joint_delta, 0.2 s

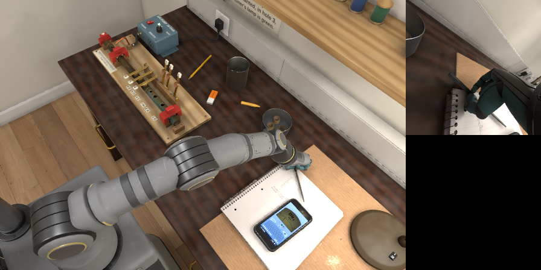R joints 16 72 17 61 103 -29 -97, 669 -108 -3, 3 -2 -100, 82 -57 4, 0, tips 15 29 89, 16 46 91, 5 37 56. Torso joints 551. Base. Camera 157 -303 884, 33 45 -83, 80 -60 0

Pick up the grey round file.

R512461517526514485478501t500504499i501496498m500500502
